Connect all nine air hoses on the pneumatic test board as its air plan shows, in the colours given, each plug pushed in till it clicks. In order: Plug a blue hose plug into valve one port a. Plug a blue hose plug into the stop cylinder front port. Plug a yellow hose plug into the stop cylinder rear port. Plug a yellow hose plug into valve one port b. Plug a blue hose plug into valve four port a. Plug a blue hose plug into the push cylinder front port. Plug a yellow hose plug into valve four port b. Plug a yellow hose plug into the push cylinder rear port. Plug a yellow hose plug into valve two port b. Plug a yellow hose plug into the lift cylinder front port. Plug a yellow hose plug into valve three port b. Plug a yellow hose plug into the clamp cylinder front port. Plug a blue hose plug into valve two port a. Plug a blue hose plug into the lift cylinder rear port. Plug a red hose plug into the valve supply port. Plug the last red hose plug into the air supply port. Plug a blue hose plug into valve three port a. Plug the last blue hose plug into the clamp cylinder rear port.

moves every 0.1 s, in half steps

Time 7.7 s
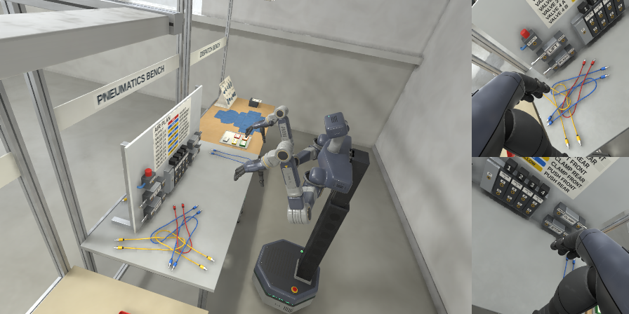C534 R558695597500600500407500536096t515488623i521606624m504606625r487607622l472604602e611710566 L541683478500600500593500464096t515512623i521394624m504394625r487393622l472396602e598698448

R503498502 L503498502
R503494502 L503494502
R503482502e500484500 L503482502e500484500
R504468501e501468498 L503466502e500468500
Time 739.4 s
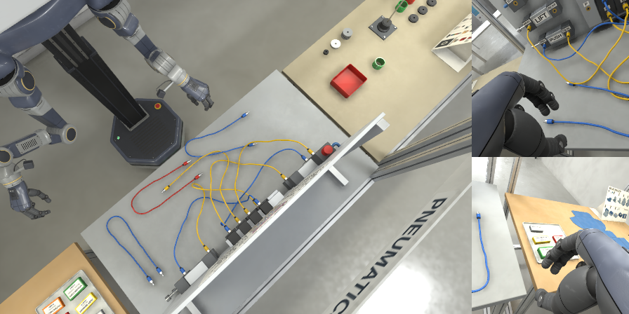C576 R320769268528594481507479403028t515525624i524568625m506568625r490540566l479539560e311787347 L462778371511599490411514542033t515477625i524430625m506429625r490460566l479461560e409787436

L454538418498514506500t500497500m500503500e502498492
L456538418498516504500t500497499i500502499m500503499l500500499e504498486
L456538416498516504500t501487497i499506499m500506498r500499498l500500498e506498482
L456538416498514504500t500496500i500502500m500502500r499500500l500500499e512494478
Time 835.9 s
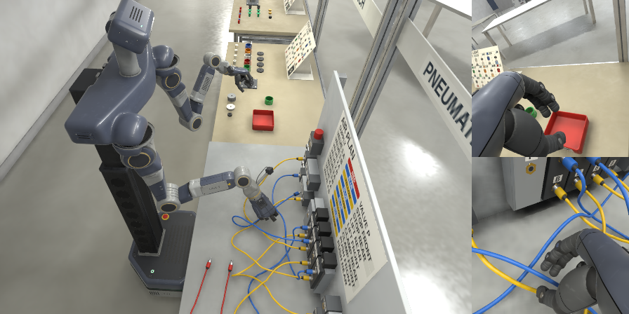C547 R545773421524592531554514417019t515530624i523564625m506564625r490540566l479539559e443744415 L520722572531594490420521444027t515474624i523432625m506432626r490459566l478461560e452741529

Ri500495500
Rt500504500i500495500m500495500
Rt500504500i500495500m500494500
Rt500504500i500495500m500495500
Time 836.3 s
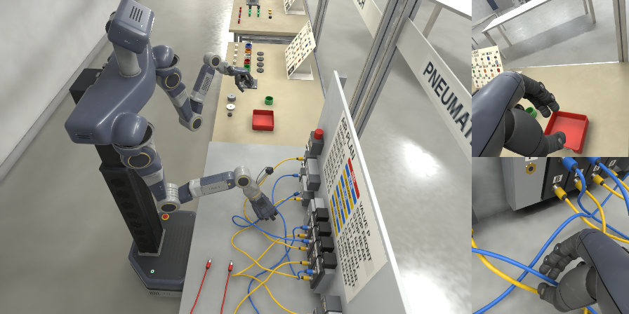C547 R545773421524592531554514417009t515534624i524559626m506558626r490540566l479539559e443744415 L520722572531594490420521444027t515474624i523432625m506432626r490459566l478461560e452741529

Rt500504500i500494500m500494500
Rt500504500i500494500m500494500
Rt500504500i500494499m500494499
Rt500506500i500493499m500493499
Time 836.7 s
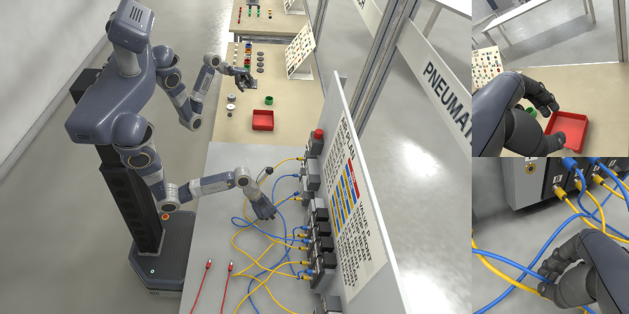C547 R545773421524592531554514417002t515535625i524553626m507553627r490540566l479539559e443744415 L520722572531594490420521444027t515474624i523432625m506432626r490459566l478461560e452741530

Rt500507498i499495499m499495498
Rt501518494i497490497m499490495r500500498l500500498
Rt502528488i495485494m498485491r500500497l501500497
Rt503530487i495484493m498484491
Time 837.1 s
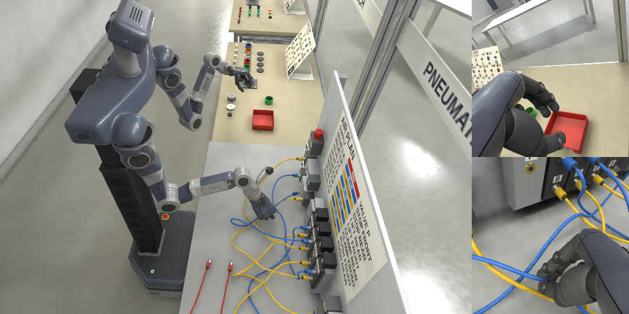C547 R545773421524592531554514417000t515538625i524550626m507551626r490540564l479539558e443744415 L520722572531594490420521444027t515474624i523432625m506432626r490459566l478461560e452741530

Rr500500497l501501497
Ri496487494r500500497
R491488494l500500498
R482476490r500500497l500500498
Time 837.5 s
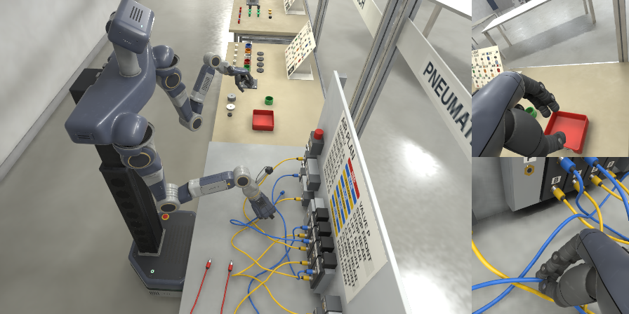C547 R544771420524592531554514417000t515539625i525547625m507551626r490540561l479540555e442744415 L520722572531594490420521444027t515474624i523432625m506432626r490459566l478461560e452741530

R474466486i495490495l500500498
R470460485r500501497l500501498
R467458485l500501498
R469460483
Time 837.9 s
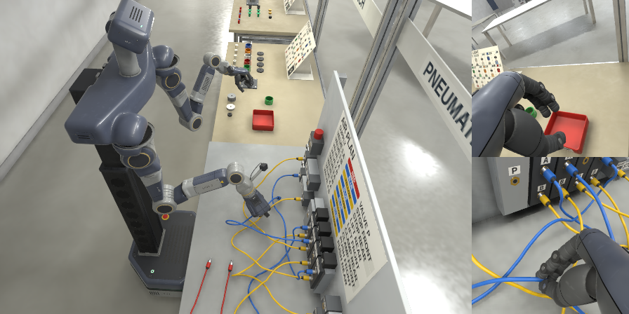C547 R539764418525592531554514417000t515539624i525547624m507551626r490541558l479540552e439744414 L520722572531594490420521444027t515474624i523432625m506432626r490459566l478461560e452741530

R479472487r500501499l500501499
Rl500501499
Rr499501499
Rr499501499
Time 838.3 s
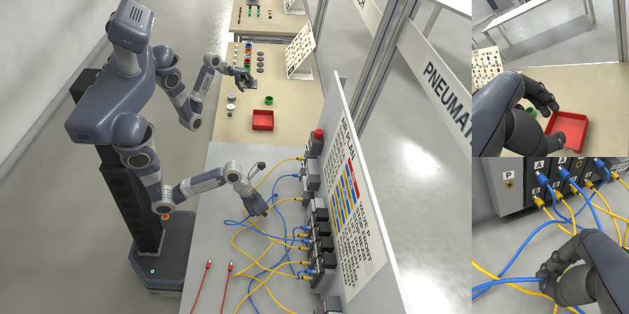C547 R536760416524592531554514417000t515539624i525547624m507551626r490542557l478542551e438744414 L520722572531594490420521444027t515474624i523432625m506432626r490459566l478461560e452741530

hold
Rr500501499
hold
hold
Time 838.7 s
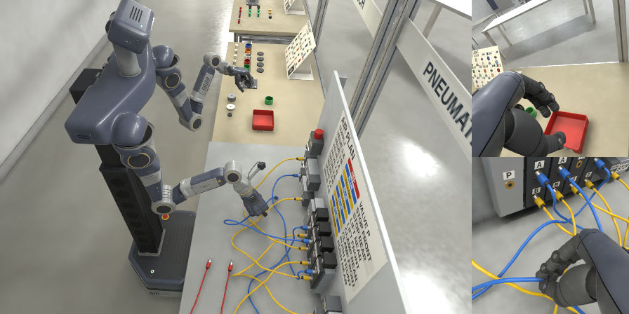C547 R536760416524592531554514417000t515539624i525547624m507551626r490543556l478542551e438744414 L520722572531594490420521444027t515474624i523432625m506432626r490459566l478461560e452741530

hold
hold
hold
hold
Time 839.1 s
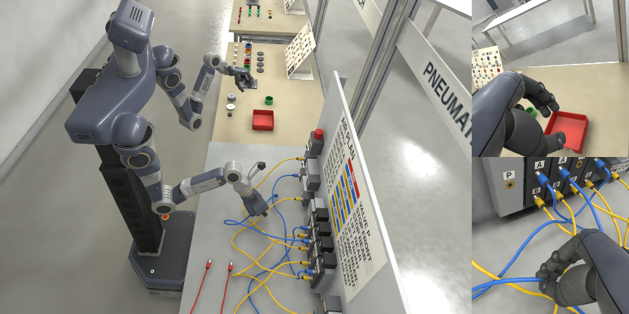C547 R536760416524592531554514417000t515539624i525547624m507551626r490543556l478542551e438744414 L520722572531594490420521444027t515474624i523432625m506432626r490459566l478461560e452741530

hold
hold
hold
hold
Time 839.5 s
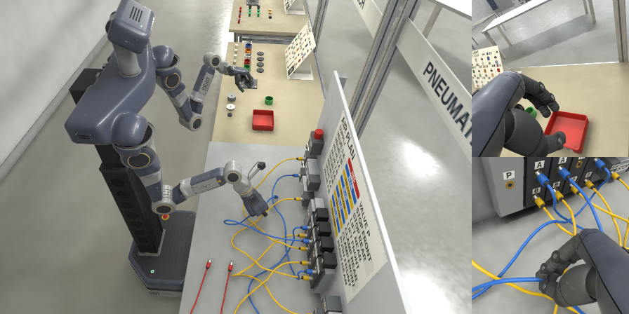C547 R536760416524592531554514417000t515539624i525547624m507551626r490543556l478542551e438744414 L520722572531594490420521444027t515474624i523432625m506432626r490459566l478461560e452741530

hold
hold
hold
hold
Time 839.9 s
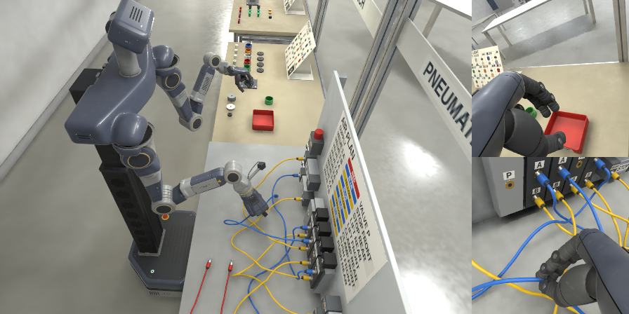C547 R536760416524592531554514417000t515539624i525547624m507551626r490543556l478542551e438744414 L520722572531594490420521444027t515474624i523432625m506432626r490459566l478461560e452741530

hold
hold
hold
hold
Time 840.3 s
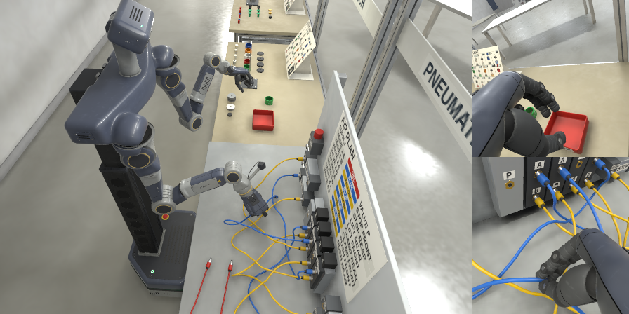C547 R536760416524592531554514417000t515539624i525547624m507551626r490543556l478542551e438744414 L520722572531594490420521444027t515474624i523432625m506432626r490459566l478461560e452741530

hold
hold
hold
hold
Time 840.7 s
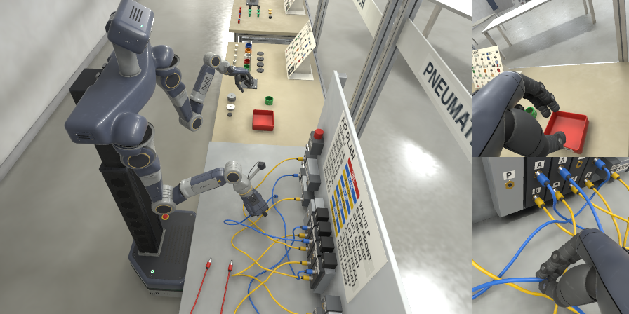C547 R536760416524592531554514417000t515539624i525547624m507551626r490543556l478542551e438744414 L520722572531594490420521444027t515474624i523432625m506432626r490459566l478461560e452741530

hold
hold
hold
R492466503501496496500
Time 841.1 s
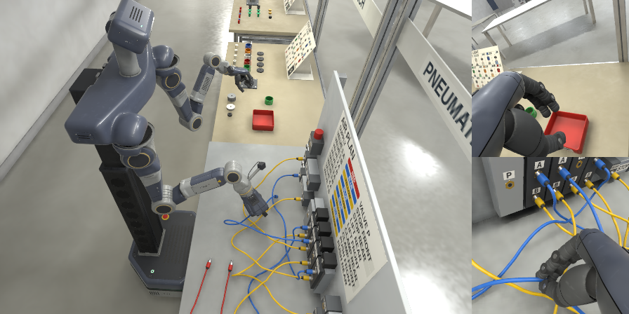C547 R536760416524592531554514417000t515539624i525547624m507551626r490543556l478542551e438744414 L520722572531594490420521444027t515474624i523432625m506432626r490459566l478461560e452741530

R484434507500492492500
R482420510500490489500
R482418513500490489500
R480416514500490489500
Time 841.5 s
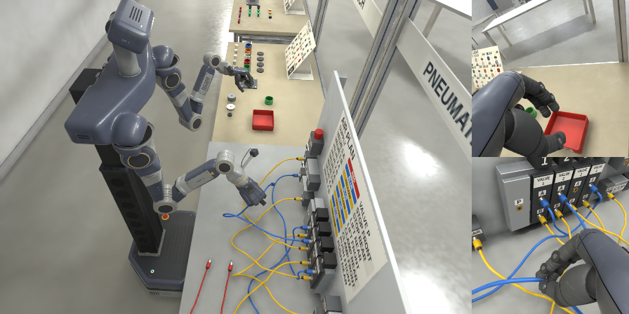C547 R533742419530590533561509421000t515539624i525547624m507551626r490543556l478542551e440744414 L520722572531594490420521444027t515474624i523432625m506432626r490459566l478461560e452741529

R477420517499488490500
R468430530497484492500
R461442543496480490500
R452460554494478492500
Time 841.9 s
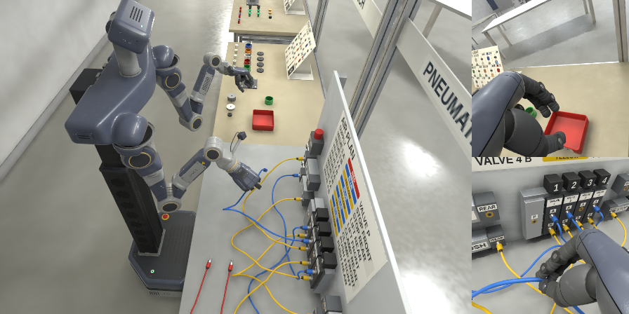C547 R526728427532588534571501430000t515539624i525547624m507551626r490543556l478542551e443743415 L520722572531594490420521444027t515474624i523432625m506432626r490459566l478461560e452741529

R447478563491478494500
R448488567490476496500
R448494567490476496500
R451504567491478497500
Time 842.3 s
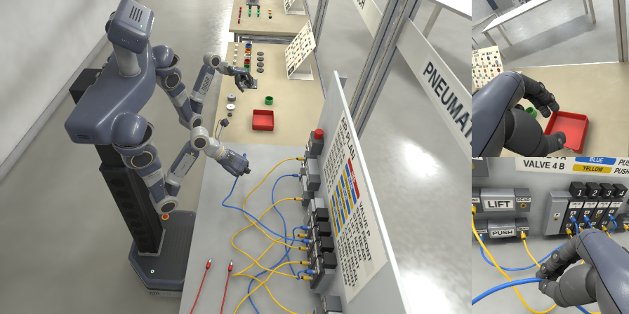C547 R515726442530590533582494443000t515539624i525547624m507551626r490543556l478542551e438744414 L520722572531594490420521444027t515474624i523432625m506432626r490459566l478461560e452741530

R454516567492478500500
R462536561493482504500
R472554554496486510500
R482566547497490514500
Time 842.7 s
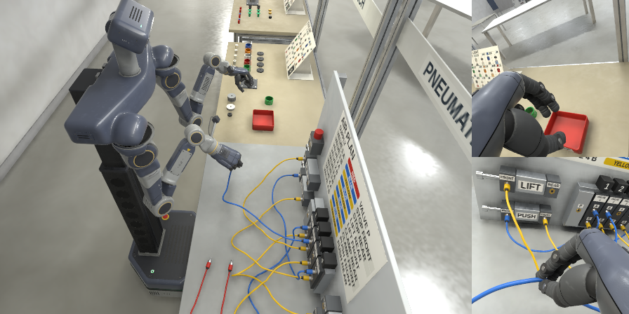C547 R507735455521593532589495454000t515539624i525547624m507551626r490543556l478542551e434745412 L520722572531594490420521444027t515474624i523432625m506432626r490459566l478461560e452741530

R489572540494492517500
R490576533493494516500
R490578527493494516500
R490580513492498511500
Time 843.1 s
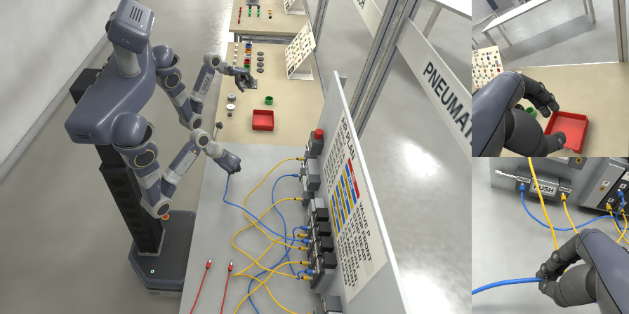C547 R505752462508596527591504458000t515539624i525547624m507551626r490543556l478542551e432745410 L520722572531594490420521444027t515474624i523432625m506432626r490459566l478461560e452741530

R491580497489500509500
R493578482486504506500
R496576470483508503500
R497574466483510503500
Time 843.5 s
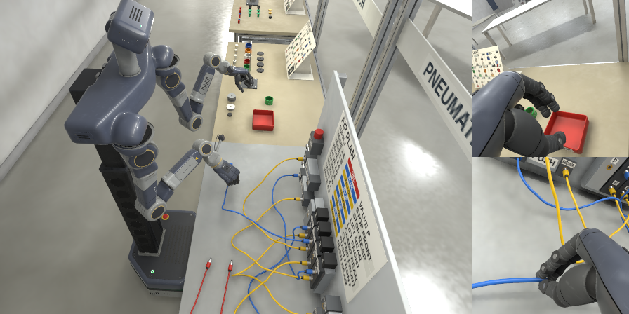C547 R504770457505599515589502454000t515539624i525547624m507551626r490543556l478542551e427745407 L520722572531594490420521444027t515474624i523432625m506432626r490459566l478461560e452741530

R498570467487510501500
R498558476493512501500
R500540483499514501500
R500520492
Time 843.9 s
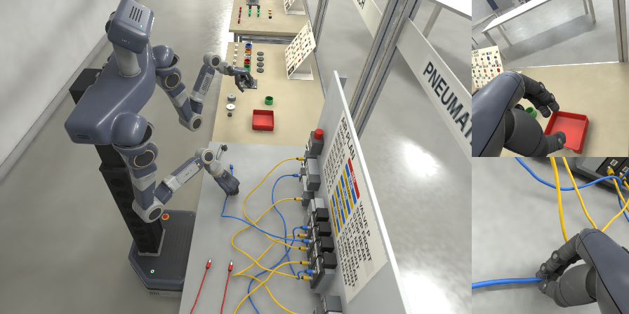C547 R504781452505599510585502447000t515539624i525547624m507551626r490543556l478542551e425744405 L520722572531594490420521444027t515474624i523432625m506432626r490459566l478461560e452741530

hold
hold
hold
hold
Rt502523490i496493497m498488493r500500501l500500501
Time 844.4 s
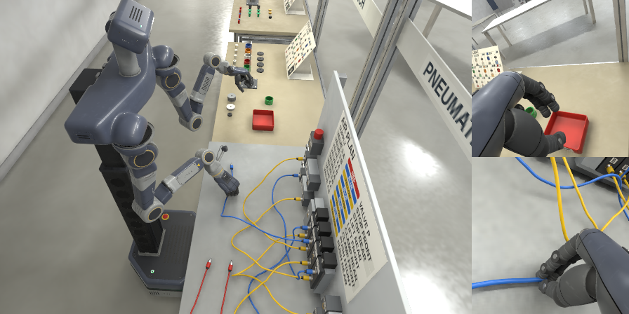C547 R504782452505599510585502447000t515539624i525547624m506551626r490543556l478542551e425744405 L520722572531594490420521444027t515474624i523432625m506432626r490459566l478461560e452741530

R499500499t501508496i498503500m499500497r500500503l501498502
Rt500491499i499517501m501514499r500498508l500499504
Rt501485500i501519501m502517500r500499506l500498505
Rt500483501i500517500m503517500l500499504
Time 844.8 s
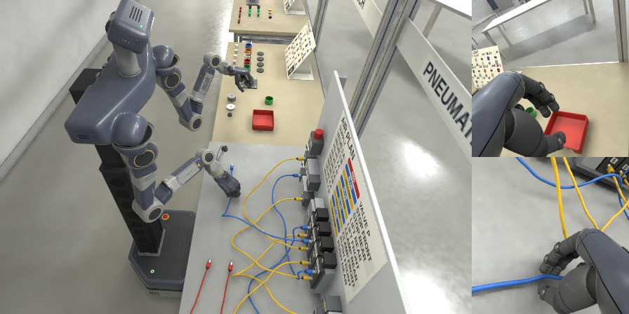C547 R504782452505599510585502447019t515530624i524563626m505565625r490541563l478540556e425744405 L520722572531594490420521444027t515474624i523432625m506432626r490459566l478461560e452741530

Rt500490501i499510500m501508500r500500502l500500502
Ri499504500r500500502l501500502
Rt500501500m500499500
Rt500501500r500500502
